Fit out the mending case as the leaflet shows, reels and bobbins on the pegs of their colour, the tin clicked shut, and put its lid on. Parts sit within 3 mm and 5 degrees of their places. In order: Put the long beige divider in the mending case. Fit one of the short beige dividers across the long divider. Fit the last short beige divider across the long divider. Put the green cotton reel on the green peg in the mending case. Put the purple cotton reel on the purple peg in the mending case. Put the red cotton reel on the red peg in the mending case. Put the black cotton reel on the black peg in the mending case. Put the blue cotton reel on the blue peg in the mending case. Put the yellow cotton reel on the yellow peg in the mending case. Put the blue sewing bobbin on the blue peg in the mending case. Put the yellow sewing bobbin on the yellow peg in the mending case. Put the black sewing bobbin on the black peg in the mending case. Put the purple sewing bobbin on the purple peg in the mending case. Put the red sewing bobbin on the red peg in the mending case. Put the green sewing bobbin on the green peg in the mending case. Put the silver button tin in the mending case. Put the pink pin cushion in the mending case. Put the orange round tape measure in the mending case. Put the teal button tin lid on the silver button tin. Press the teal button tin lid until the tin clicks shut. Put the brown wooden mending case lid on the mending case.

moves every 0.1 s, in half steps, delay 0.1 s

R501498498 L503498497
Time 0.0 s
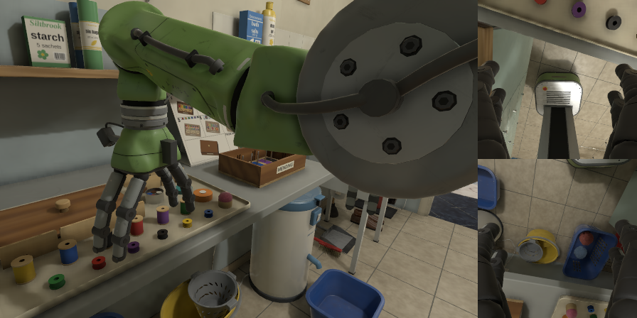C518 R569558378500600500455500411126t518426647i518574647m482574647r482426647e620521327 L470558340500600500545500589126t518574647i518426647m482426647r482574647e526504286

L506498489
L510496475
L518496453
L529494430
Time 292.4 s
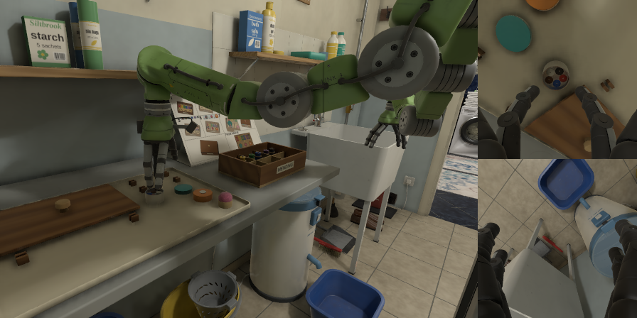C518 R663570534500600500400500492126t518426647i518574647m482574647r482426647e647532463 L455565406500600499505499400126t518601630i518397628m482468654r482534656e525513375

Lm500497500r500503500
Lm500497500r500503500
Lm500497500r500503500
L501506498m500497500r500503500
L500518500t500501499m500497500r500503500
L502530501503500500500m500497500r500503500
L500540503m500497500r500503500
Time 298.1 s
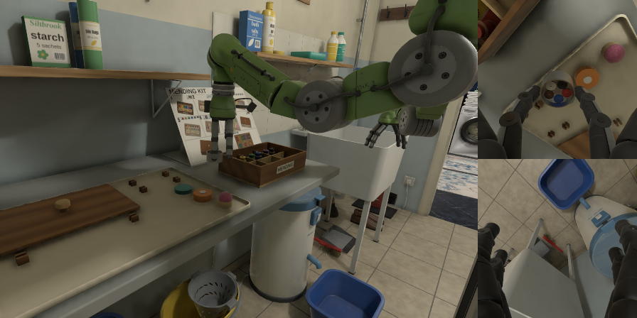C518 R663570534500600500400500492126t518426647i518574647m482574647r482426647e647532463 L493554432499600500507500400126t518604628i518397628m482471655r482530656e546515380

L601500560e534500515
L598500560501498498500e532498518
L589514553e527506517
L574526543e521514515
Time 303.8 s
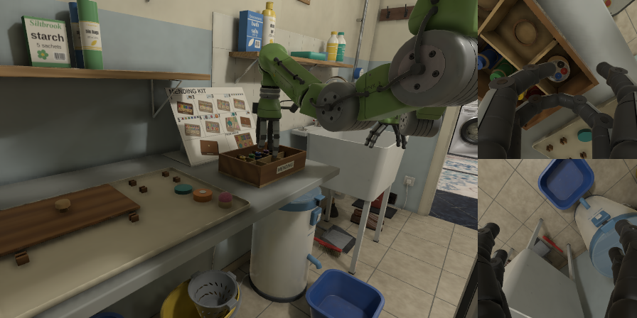C518 R663570534500600500400500492126t518426647i518574647m482574647r482426647e647533463 L524556452500600500509500400006t518537652i518514631m482496635r482505637e556516385

Lt500471489i500479407m500509387r500491385
Lt500474490m500512394r500492392
Lt500480491m500515400r500489400
Lt500481493i500481430m500520416r500482413
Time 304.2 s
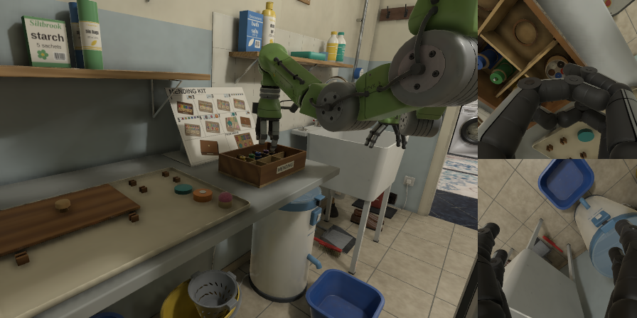C518 R663570534500600500400500492126t518426647i518574647m482574647r482426647e647533463 L524556452500600500509500400000t518512643i518528593m482503588r482505608e556516385

Lt500478495i500501442m500514455r500473420
Lt500467495i500524481m500525506r500469449
Lt500456489i500505540m500529555r500478496
Lt500451483i500474558m500483601r500511539
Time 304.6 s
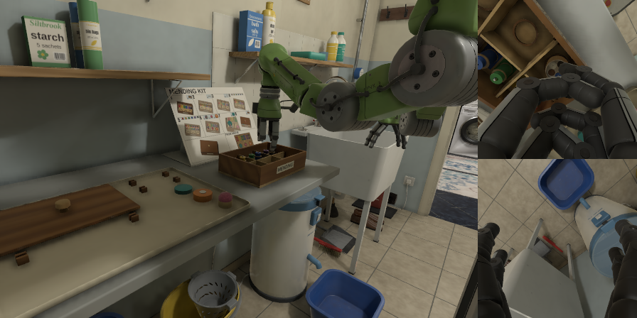C518 R663570534500600500400500492126t518426647i518574647m482574647r482426647e647533463 L524556452500600500509500400000t518511648i518525599m482515552r482480605e556516385

Lt500446480i500466553m500482600r500536548
Lt500435473i500465551m500478593r500530534
Lt500435472i500467547m500469574r500516511
Lt500444473i500473525m500467534
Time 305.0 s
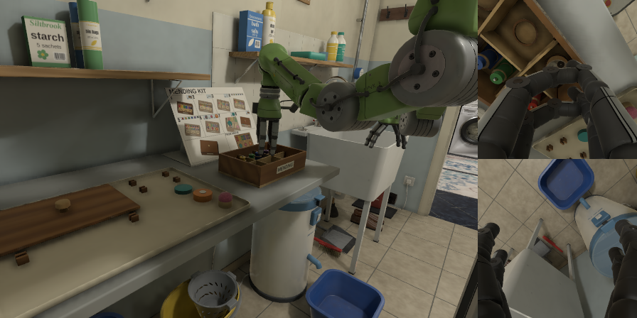C518 R663570534500600500400500492126t518426647i518574647m482574647r482426647e647533463 L524556452500600500509500400000t518509655i518502647m482509641r482519655e556516385

Lt500475487i500492501m500490505r500499500
Lt500525508i500490500m500501500r500499500
Lt500531510i500491500
Lt500531509i500491500m500503500r500498500
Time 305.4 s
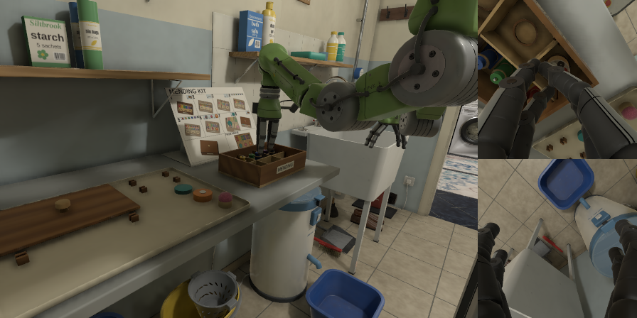C518 R663570534500600500400500492126t518426647i518574647m482574647r482426647e647533463 L524556452500600500509500400008t518493650i518470658m482490654r482515655e556516385

Lt500532504i500491499m500502500
Lt500532501i500491499r500498500
Lt500532499
Lt500532495i500492498m500501500
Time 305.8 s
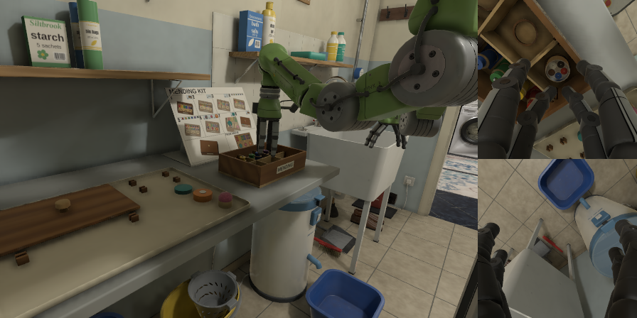C518 R663570534500600500400500492126t518426647i518574647m482574647r482426647e647533463 L524556452500600500509500400062t518536656i518458657m482492654r482513655e556516385

Lt500531492i500492498
Lt500530489i500492498m500501500r500499500
Lt500528487i500492498m500502500
Lt500527484i500491497
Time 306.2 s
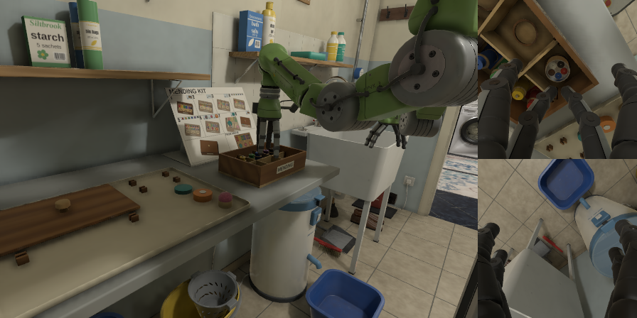C518 R663570534500600500400500492126t518426647i518574647m482574647r482426647e647533463 L524556452500600500509500400109t518575646i518449655m482493654r482513655e556516385

Lt500519488i500491497
L499498494t500509495i500495498
L491500480500498500500t500503498i500493498
L481500461500498497500t500504497i500492497
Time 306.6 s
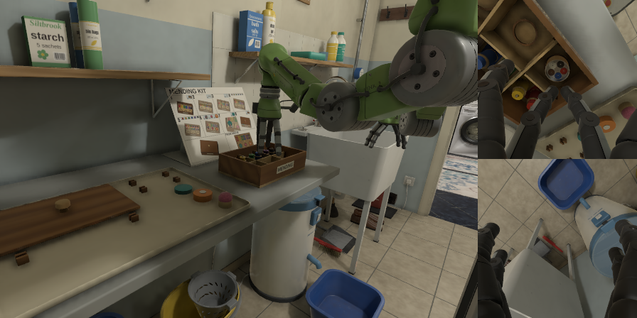C518 R663570534500600500400500492126t518426647i518574647m482574647r482426647e647533463 L524556451500600500509500400126t518598633i518441652m482495654r482512655e556516385

L468502435501498496500t500507494i500492497
L456502415501498496500t500505496i500493497e501496449
Re500496500 L449502401499498494500t500504496i500492497e502486444
Re500500500 L447502397499498494500t500501499i500493497e502484450
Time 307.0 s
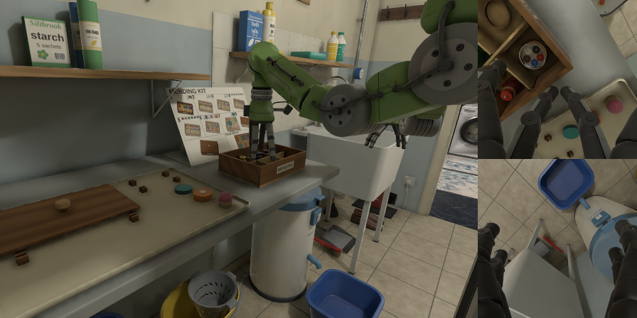C518 R663570534500600500400500492126t518426647i518574647m482574647r482426647e647532463 L517557438503600501511501401126t518604628i518432649m482495654r482512655e557517377

L447504397499496494500t500501499
L446504399499496494500t500501499
L448512403498498496500
L451520408498498496500
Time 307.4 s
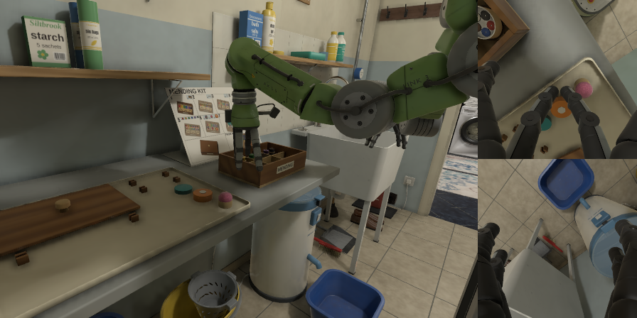C518 R663570534500600500400500492126t518426647i518574647m482574647r482426647e647532463 L506557417507600502513501401126t518605627i518426646m482495654r482512655e558515367

L463524428
L477524450
L490516474
hold
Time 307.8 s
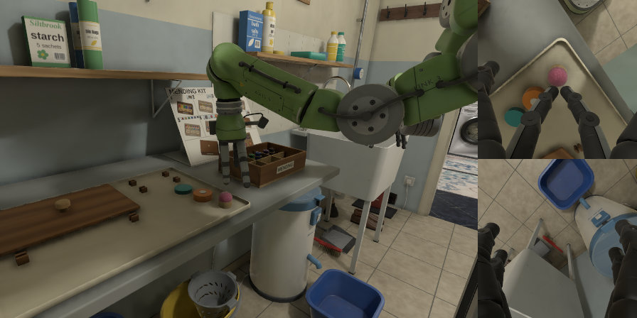C518 R663569534500600500400500492126t518426647i518574647m482574647r482426647e647532463 L500562404509600502514501401126t518606626i518426646m482495654r482512655e558516363

hold
hold
Li500490495
Li500489495
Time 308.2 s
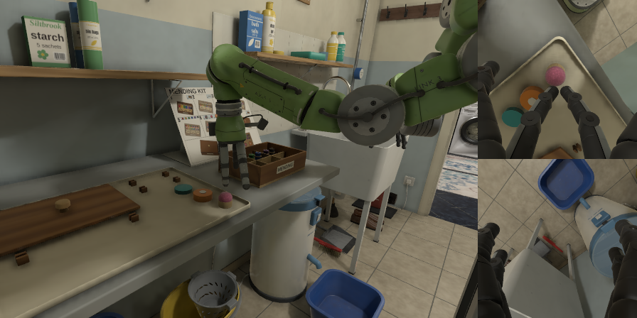C518 R663570534500600500400500492126t518426647i518574647m482574647r482426647e647532463 L500563404509600501514500401126t518606626i518426646m482495654r482512655e558516362

Li500489495
Li500490494
Li500490494
Li500490494
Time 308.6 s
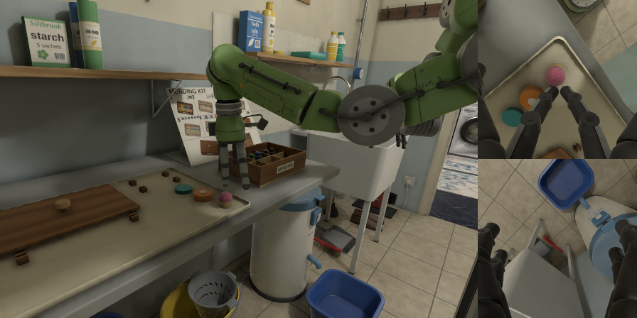C518 R663570534500600500400500492126t518426647i518574647m482574647r482426647e647532463 L500563404509600501514500401126t518606626i518412640m482495654r482512655e558516362

Li500490493
Li500491493
Li500492493
Lt500499501
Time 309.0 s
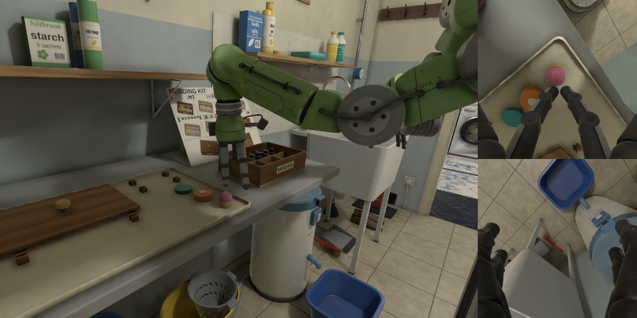C518 R663570534500600500400500492126t518426647i518574647m482574647r482426647e647532463 L500563404509600501514500401126t518606626i518400631m482495654r482512655e558516362

hold
hold
Lm500495501r500505500
hold
hold
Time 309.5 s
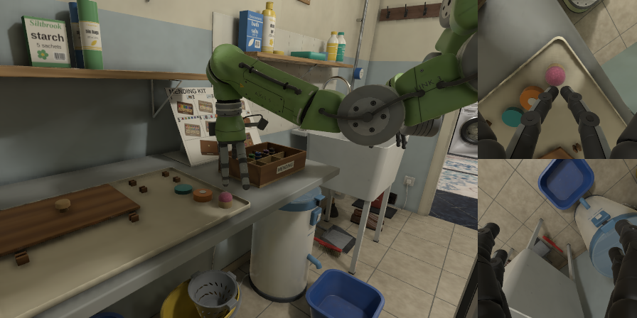C518 R663570534500600500400500492126t518426647i518574647m482574647r482426647e647532463 L500563404509600501514500401126t518605627i518396628m482494655r482513655e558516362

Lm500495500r500505500
Lm500495500r500505500
Lr500505500
Lm500495500r500506500
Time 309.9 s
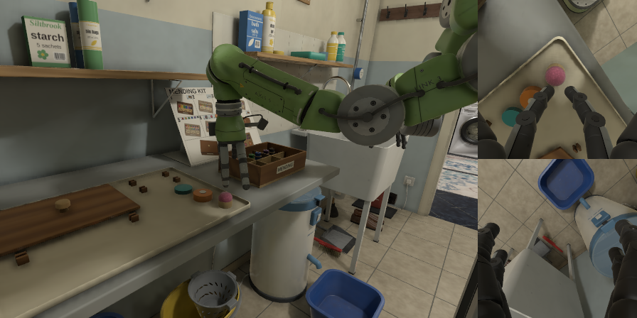C518 R663570534500600500400500492126t518426647i518574647m482574647r482426647e647532463 L500563404509600501514500401126t518605627i518396628m482488655r482519655e558516362

Lt500499501m500495500r500507500
Lm500495500r500507500
Lm500495500r500508500
Lm500495500r500508500
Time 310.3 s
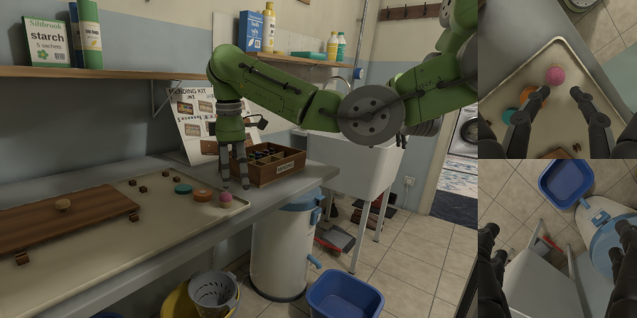C518 R663570534500600500400500492126t518426647i518574647m482574647r482426647e647532463 L500563404509600501514500401126t518604628i518396628m482483655r482526655e558516362

Lm500495500r500508500
Li500501501m500499500r500502500
Lm500499500r500502500
Lm500499500r500502500
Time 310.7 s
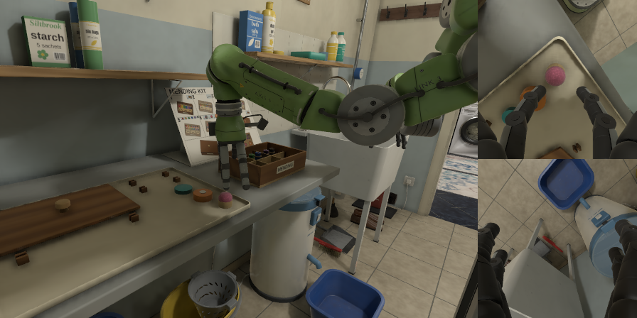C518 R663570534500600500400500492126t518426647i518574647m482574647r482426647e647532463 L500563404509600501514500401126t518604628i518397628m482478655r482534655e558516362

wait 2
Lm500499500
Lr500503500
Lm500497500
Lr500503500
Lm500497500r500503500
Lm500497500r500503500
Lm500497500r500503500
Lm500497500r500503500
Lm500497500r500503500
Lm500497500r500503500
Lm500497500r500503500
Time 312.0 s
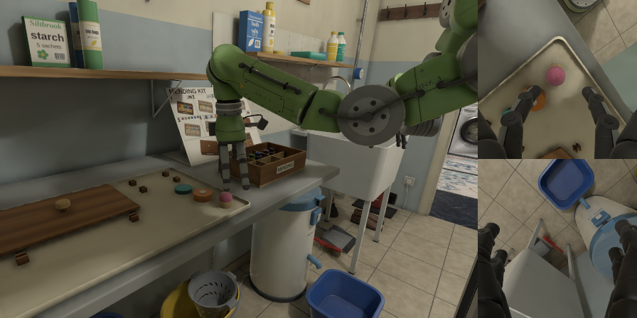C518 R663570534500600500400500492126t518426647i518574647m482574647r482426647e647532463 L500563404509600501514500401126t518604628i518397629m482470655r482543655e558516362

Lm500497500r500503500
L500502497m500497500r500503500
L498514499m500497500r500503500
L500530500m500497500r500503500
L500546503m500497500r500503500
L502554504500500500500m500497500r500503500
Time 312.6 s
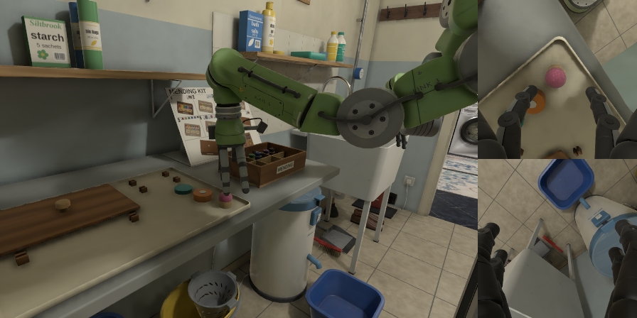C518 R663570534500600500400500492126t518426647i518574647m482574647r482426647e647532463 L499566404509600501514500401126t518604628i518397629m482466655r482547655e558518362

L502546501m500497500
L501532498m500497500
L501514498m500497500r500501500
Lm500497500
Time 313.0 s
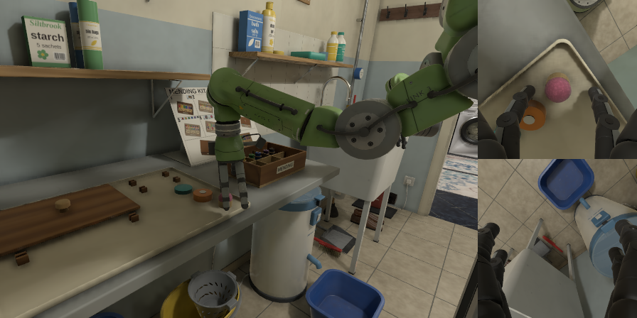C518 R663570534500600500400500492126t518426647i518574647m482574647r482426647e647532463 L500575405509600501514500401126t518604628i518397629m482463655r482550655e558522362

Lm500497500
Lm500497500r500501500
L500500497m500499500
Lm500503500
Lm500503500r500497500
Lm500503500
